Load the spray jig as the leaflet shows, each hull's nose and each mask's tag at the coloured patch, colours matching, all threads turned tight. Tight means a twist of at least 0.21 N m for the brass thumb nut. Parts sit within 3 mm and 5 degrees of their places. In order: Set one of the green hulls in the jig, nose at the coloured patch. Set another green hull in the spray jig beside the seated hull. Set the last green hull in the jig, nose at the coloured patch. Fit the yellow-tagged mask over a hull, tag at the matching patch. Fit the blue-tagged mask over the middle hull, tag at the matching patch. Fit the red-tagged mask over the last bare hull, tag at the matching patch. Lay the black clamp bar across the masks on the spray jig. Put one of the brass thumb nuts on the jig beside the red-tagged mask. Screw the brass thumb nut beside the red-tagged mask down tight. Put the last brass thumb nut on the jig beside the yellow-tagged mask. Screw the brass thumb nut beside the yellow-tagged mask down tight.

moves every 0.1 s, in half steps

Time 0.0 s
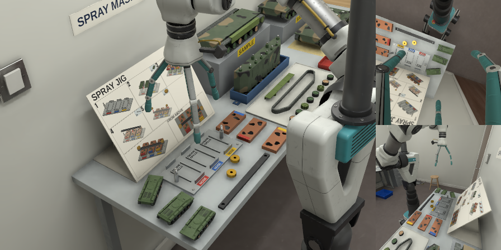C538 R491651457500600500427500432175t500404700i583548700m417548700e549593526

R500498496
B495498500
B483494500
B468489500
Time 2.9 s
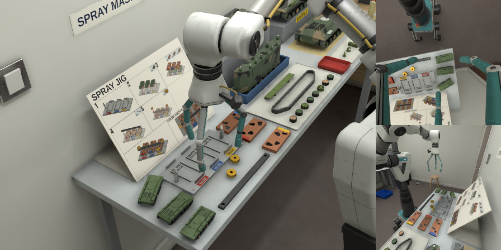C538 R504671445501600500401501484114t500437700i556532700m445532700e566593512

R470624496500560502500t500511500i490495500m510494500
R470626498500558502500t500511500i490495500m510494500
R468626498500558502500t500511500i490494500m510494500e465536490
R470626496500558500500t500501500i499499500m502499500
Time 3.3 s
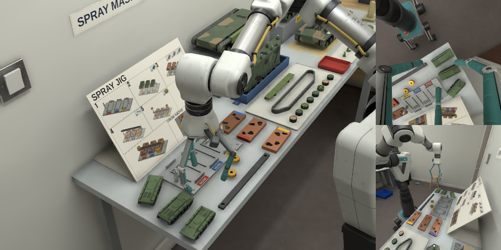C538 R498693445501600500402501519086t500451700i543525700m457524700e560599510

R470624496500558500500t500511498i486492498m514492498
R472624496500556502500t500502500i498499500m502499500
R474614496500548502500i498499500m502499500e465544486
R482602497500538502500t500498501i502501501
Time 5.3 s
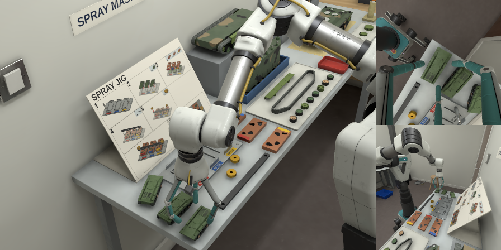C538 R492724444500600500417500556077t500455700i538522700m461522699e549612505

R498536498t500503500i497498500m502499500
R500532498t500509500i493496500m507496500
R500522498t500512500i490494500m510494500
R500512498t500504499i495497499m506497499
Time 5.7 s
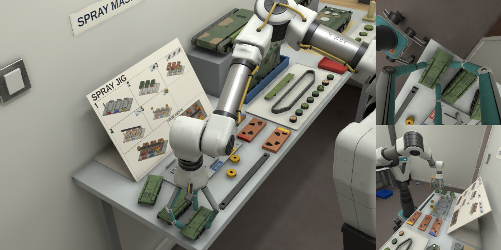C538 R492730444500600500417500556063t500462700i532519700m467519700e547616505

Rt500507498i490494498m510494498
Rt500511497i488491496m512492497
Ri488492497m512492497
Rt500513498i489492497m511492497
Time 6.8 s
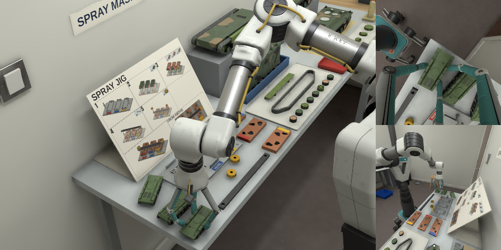C538 R492731444500600500417500556049t500464699i522517698m478517698e547616505

R496452526500474500500
R493432550500454498500
R487420581500424498500
R485420607500402500500e556496566
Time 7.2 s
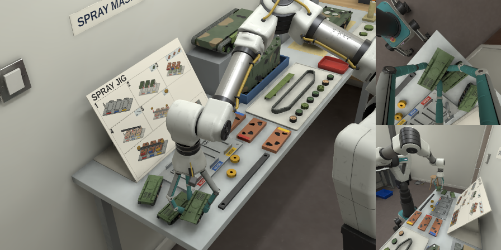C538 R491721452500600500406500534049t500464699i522517698m478517698e553612510

R484438623500384500500e557510570
R481458631500376500500i495491498m505492498e552524566
R481480631502374500500e548538561
R479494627502380500500e541542553
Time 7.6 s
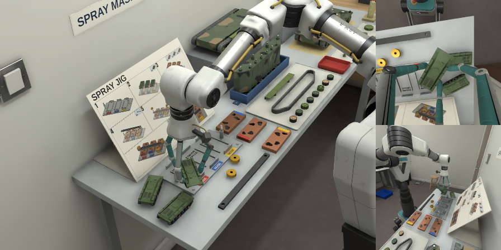C538 R487713474500600500406500465049t500464699i522517698m478517698e562615522

R483506607502398500500e529542540
R488522583502418500500e516540527
R493538552502446500500e507536516
R496550526502470500500i493492498m506493498
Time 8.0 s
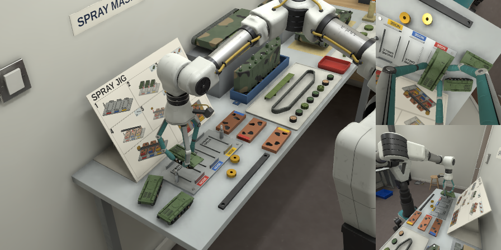C538 R485716491500600500436500423049t500464699i522517698m478517698e566622528

R499546508
R498534500
R498518498
hold
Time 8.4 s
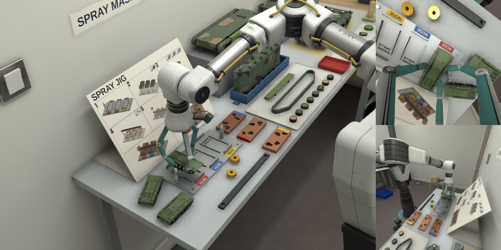C538 R484723492500600500440500420048t500464699i522517698m478517698e566626528

hold
hold
R502508496496500502500
R502516498490500503500
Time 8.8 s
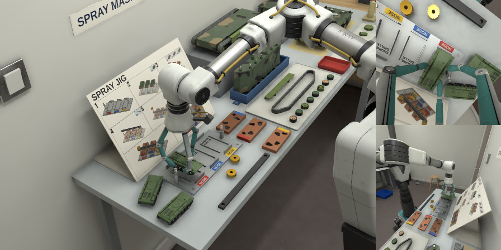C538 R484724492499600499440499420048t500464699i522517698m478517698e566626528

R504522500484498505500
R504520504483500509500
R504516502487500507500
R502512500494500506500
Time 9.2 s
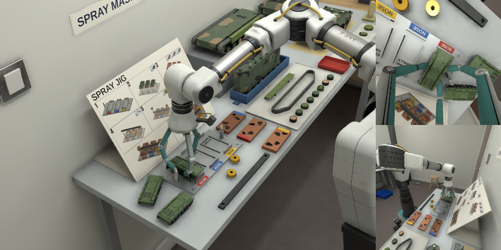C538 R485727492495599490441489420048t500464699i522517698m478517697e570631533

R502508496
R500504498
R502500500502500498500
R502500500504500496500
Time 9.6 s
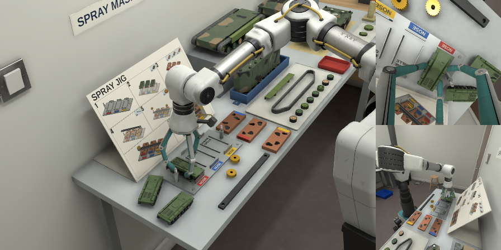C538 R485728492495599490441489420048t500464699i522517698m478517697e571632533

R500500498508500495500
R498502494511500493500
R496502494513500491500
R495504492513500489500t500509499i496494499m504494499e466486472
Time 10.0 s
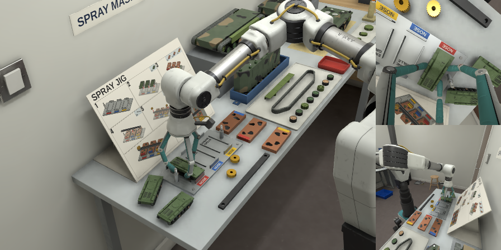C538 R485729492500600496441497420048t500464699i521517698m478517697e567631531

R497504492511500491500t500503500i499498500m501498500e468490474
R497502492508500495500t500499500i501500500m499500500
Rt500499500i501501500m499501500
R500500498t500499500i502501500m498501500
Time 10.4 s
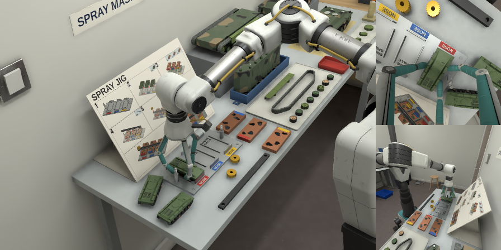C538 R485730492503600501441502419051t500462699i522518698m477518698e563629527

Rt500498500i502501500m498501500
Rt500494500i507503500m493503500
Rt500493500i511503501m489503501
Rt500496500i510502501m490502501
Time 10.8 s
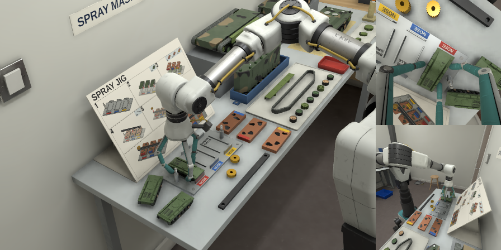C538 R485730492503600501441502419067t500456699i531521699m468521698e563629527

Rt500501500i507501501m493501501
R500490498m497500501
R500480498i502500500
R496460496500492502500
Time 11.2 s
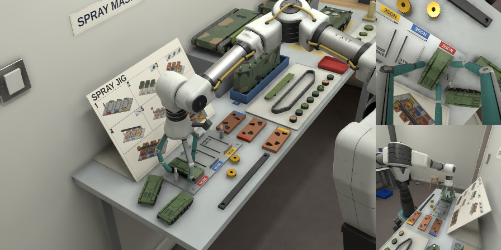C538 R485728492503600501441502419072t500457699i536522699m464521699e563629527

R493442491500480502500t500499500i502500500m498501500
R485434483500456502500t500498500i503501500m497501500
R474438476498432502500e487484485
R464456468498406502500e473500478
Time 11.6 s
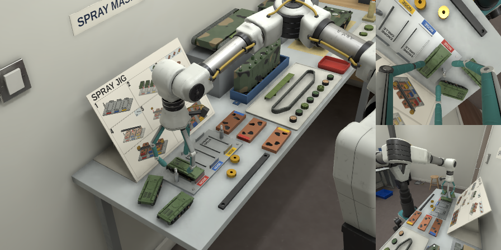C538 R481718489501600500466501406076t500456699i539522699m461522699e563625526

R456476463498386502500e468510474
R453490459500374502500e460522469
R451496459500368502500e456526465
R451498457500368502500e456528463
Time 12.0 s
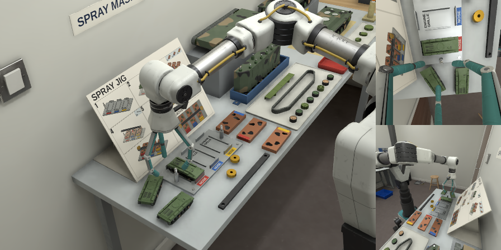C538 R473716483500600500538500408077t500456699i539522699m461522699e557627521

R451500457500368500500e457528459
R453500461500376502500e460526461
R456504465500386502500e462524461
R466518472500410502500e472526470
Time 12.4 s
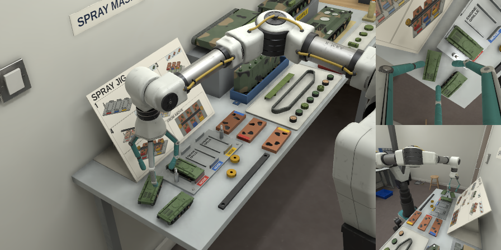C538 R465717476500600499590500456077t500456699i539522699m461522699e550632514

R477532478502436500500e478534476
R487538487502462500500e485532485
R494532494
R498520496
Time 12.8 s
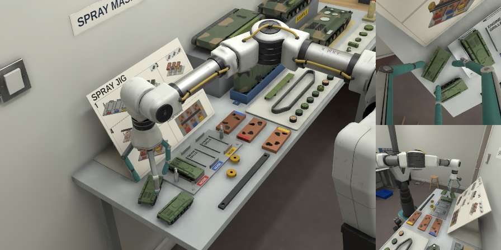C538 R463722475500600500597500477077t500456699i539522699m461522699e547636511

hold
hold
hold
R500510500
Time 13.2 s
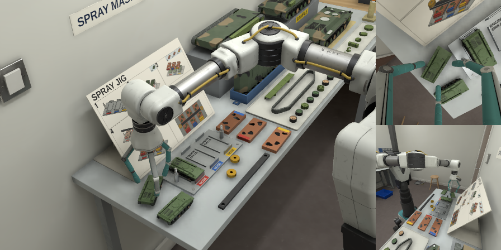C538 R463723474500600500597500477077t500456699i539522699m461522699e547637511

R500522500500502500500
R500532500
R500534498t500503500i498499500m502499500
R502530496t500508500i493496500m507496500
